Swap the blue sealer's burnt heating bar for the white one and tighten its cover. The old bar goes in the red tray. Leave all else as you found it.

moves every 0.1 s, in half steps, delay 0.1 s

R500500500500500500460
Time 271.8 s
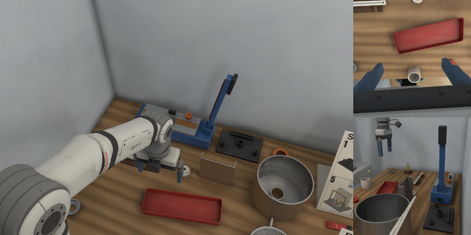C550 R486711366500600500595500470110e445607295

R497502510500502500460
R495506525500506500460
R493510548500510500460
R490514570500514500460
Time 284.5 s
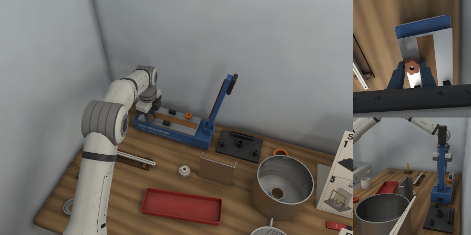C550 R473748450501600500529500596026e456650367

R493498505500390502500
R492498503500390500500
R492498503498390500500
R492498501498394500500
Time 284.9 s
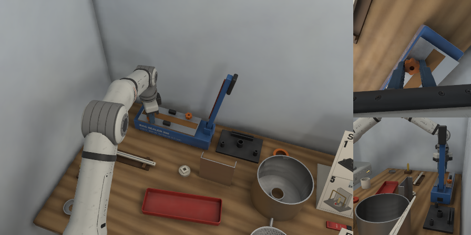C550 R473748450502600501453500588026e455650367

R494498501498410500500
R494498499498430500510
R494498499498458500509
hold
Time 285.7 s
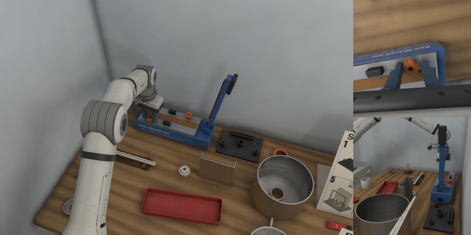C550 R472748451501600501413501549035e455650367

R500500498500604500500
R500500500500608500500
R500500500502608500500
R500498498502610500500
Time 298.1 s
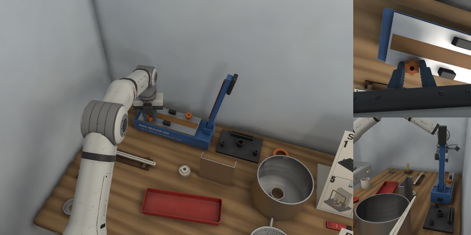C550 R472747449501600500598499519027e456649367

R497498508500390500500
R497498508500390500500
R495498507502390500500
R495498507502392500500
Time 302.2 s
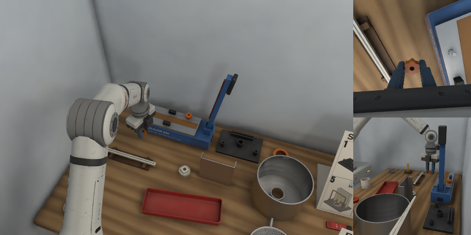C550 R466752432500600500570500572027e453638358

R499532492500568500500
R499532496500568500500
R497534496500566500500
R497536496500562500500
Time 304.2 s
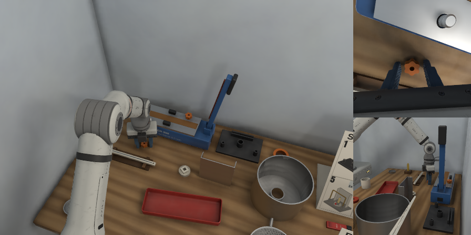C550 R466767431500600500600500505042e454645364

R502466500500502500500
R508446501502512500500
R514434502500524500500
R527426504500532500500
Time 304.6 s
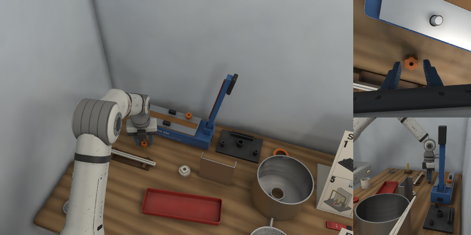C550 R467759431500600501600500500042e454640360

R538426509500536500500
R549432515500538500500
R553440521500540500500
R560450526500540500500
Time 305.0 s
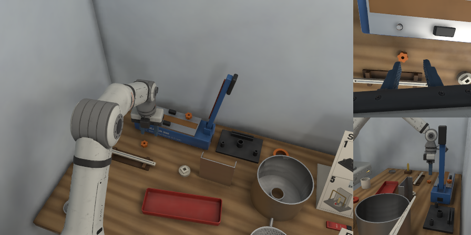C550 R475744433500600501596500474042e457637356

R567458531500538500500
R572468534500538500500
R572476536500538500500
R572484538500538500500
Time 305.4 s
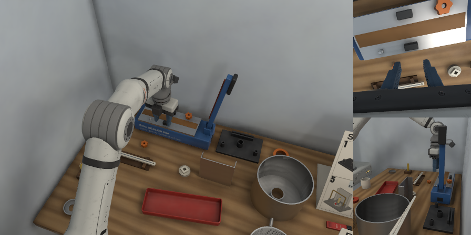C550 R489736440500600500585500448042e464642359

R572490540500538500500
R570500540500536500500
R566504537500532500500
R551508529500522500500
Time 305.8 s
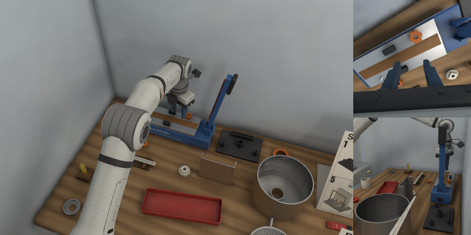C550 R504735448500600500568500427042e472653365

R535506521
R516504512502502498500
hold
hold
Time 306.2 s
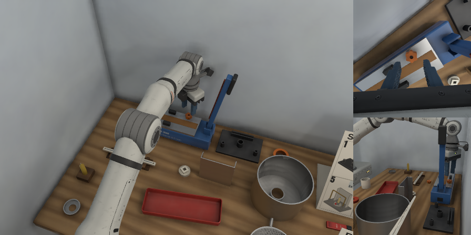C550 R510736451500600500563500422042e474659367

R500498498500500500500
hold
R500502500
R500512502
R500526502
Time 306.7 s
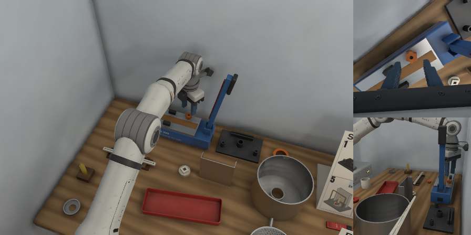C550 R510736451500600500563500422042e474659367

R500538502500502500500
R500544500
R500540500
R500530500
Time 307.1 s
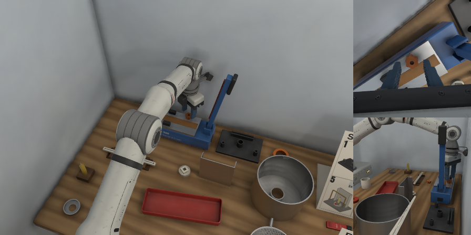C550 R510744452500600500562500422042e475662369

R500514500
hold
hold
R500500500500500500460
R500500500500500500460
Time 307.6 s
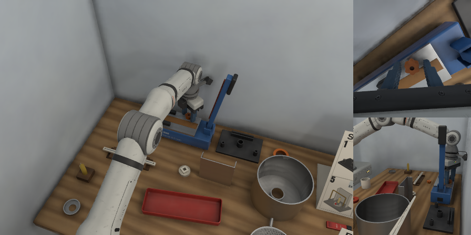C550 R510747452500600500562500422042e475663369

R500500500500500500460
R500498498500500500464
hold
hold
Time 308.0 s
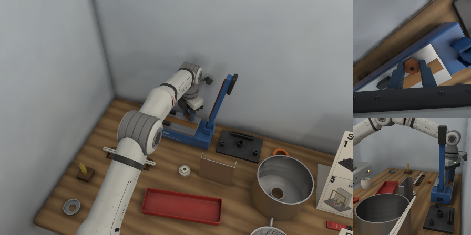C550 R510747452500600500562500422027e475663369

hold
hold
R500500500500458500500
R500498500500416500500
R500498500500398500500
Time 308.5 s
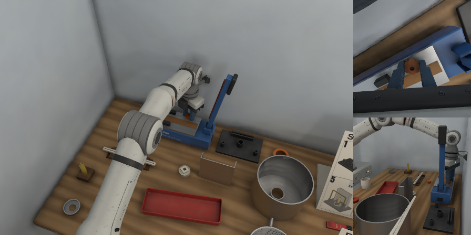C550 R510747452500600500582500442027e475663369

R500500498500398500500
R500500498500396500500
R500498498500396500500
R500498498500396500500
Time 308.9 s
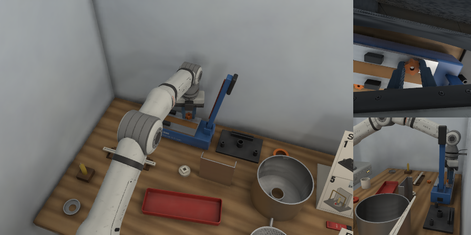C550 R510747452500600500599500513027e475663369

R500498498500400500500
R500500500500414500500
R500500500500434500510
R500500500500462500508
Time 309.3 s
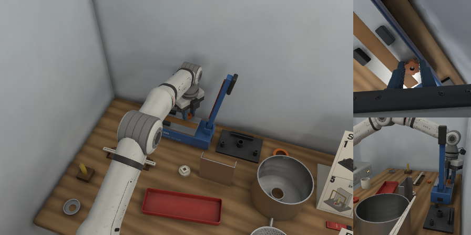C550 R510747452500600500573500568028e475663369

hold
R500498498
R500498498500506500500
R500498500500540500500
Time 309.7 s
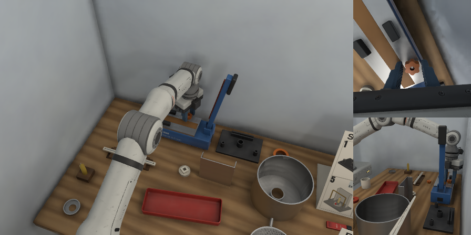C550 R510747452500600500570500571035e475663369

R500500500500580500500
R500500500500600500500
R500500500500602500500
R500500500500602500500
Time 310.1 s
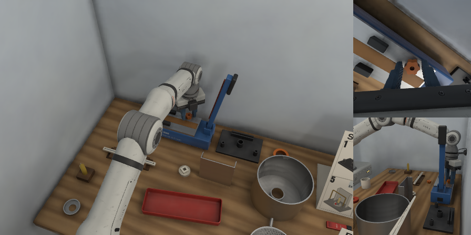C550 R510747452500600500599500516035e475663369

R500500500500602500500
R500498498500602500500
R500498498500602500500
R500500500500602500500
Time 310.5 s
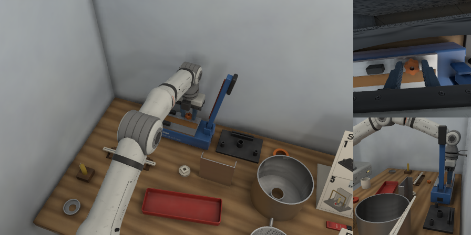C550 R510747452500600500584500445035e475663369

R500500500500602500500
R500500500500602500500
R500498500500604500500
R500498500500604500500
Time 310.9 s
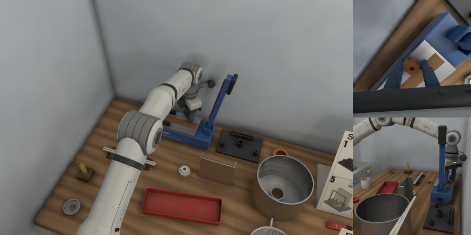C550 R510747452500600500525500403035e475663369

R500500500500602500500
R500500500500602500500
R500500500500600500500
R500500500502586500500
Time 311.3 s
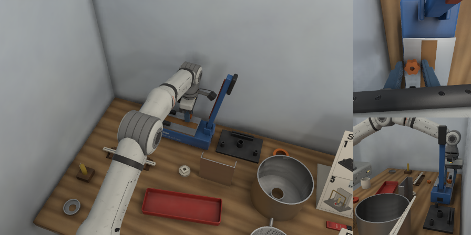C550 R510747452500600500454500411035e475663369

R500498498502566500500
R500498498500536500500
hold
hold
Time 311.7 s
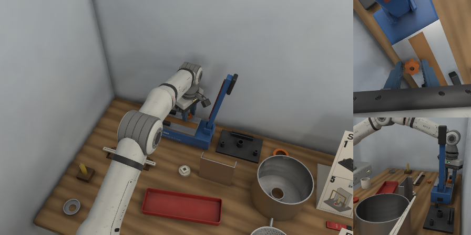C550 R510747452500600500429500430035e475663369

R500498500500500500465
hold
R500500500
hold
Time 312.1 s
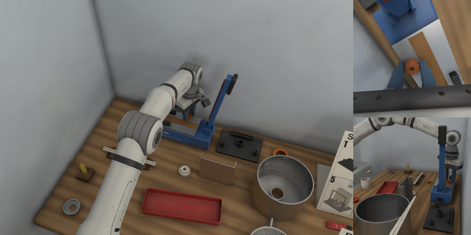C550 R510747452500600500429500430027e475663369

R500500500500492500500
R500500500500458500500
R500500500500422500500
R500500500500402500500
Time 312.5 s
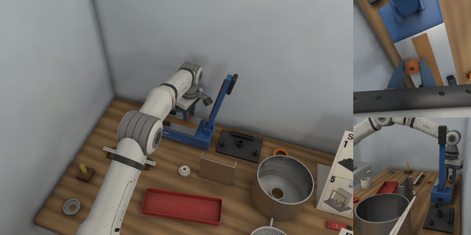C550 R510747452500600500451500413027e475663369

R500500500500398500500
R500500500500398500500
R500500500500398500500
R500500500500398500500
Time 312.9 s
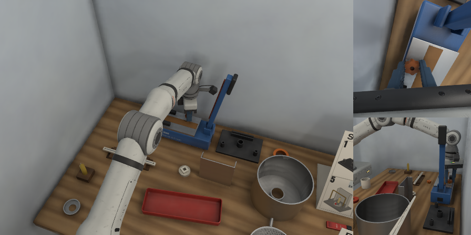C550 R510747452500600500522500403027e475663369

R500500498500398500500
R500500498500398500500
R500500498500396500500
R500500498500396500500
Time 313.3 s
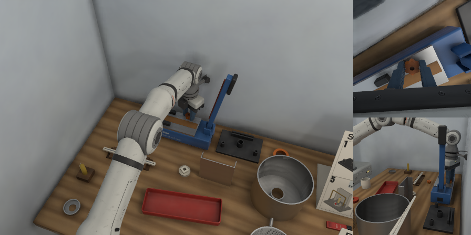C550 R510747452500600500582500443027e475663369

R500500498500398500500
R500500498500398500500
R500500498500398500500
R500500498500398500500
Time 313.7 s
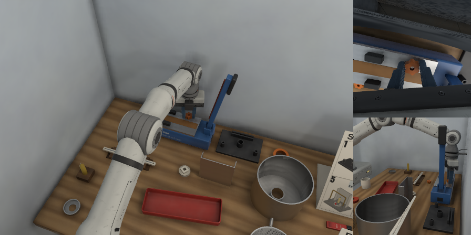C550 R510747452500600500599500513027e475663369

R500500498500400500500
R500500498500414500500
R500500498500434500510
R500500498500462500508
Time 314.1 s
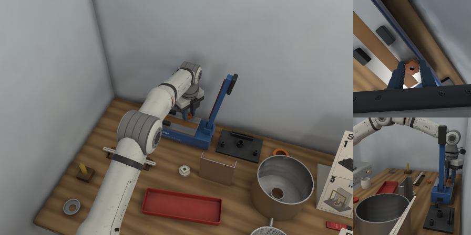C550 R510747452501600500573499568027e475663369

hold
hold
R500500500500508500500
R500500500500542500500
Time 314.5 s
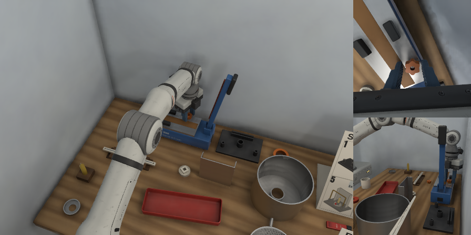C550 R510747452500600500570499571035e475663369

R500500500500578500500
R500498500500598500500
R500498500500602500500
R500500500500602500500
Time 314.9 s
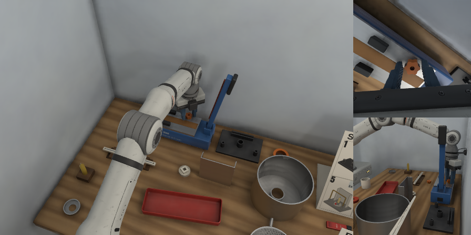C550 R510747452500600500599500516035e475663369

R500500500500602500500
R500500500500602500500
R500498500500604500500
R500500500500604500500
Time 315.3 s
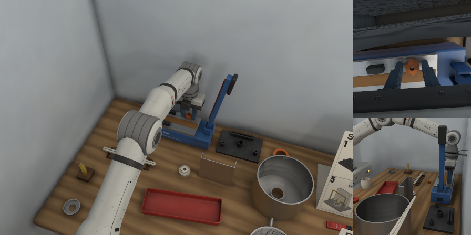C550 R510747452500600500584500445035e475663369

R500500500502602500500
R500500498502602500500
R500498498500602500500
R500498500500602500500
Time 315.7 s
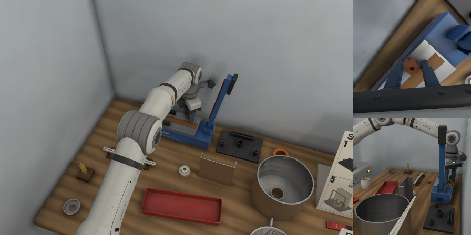C550 R510747452500600500525500403035e475663369

R500500500500602500500
R500500500500602500500
R500500500500600500500
R500500500500586500500
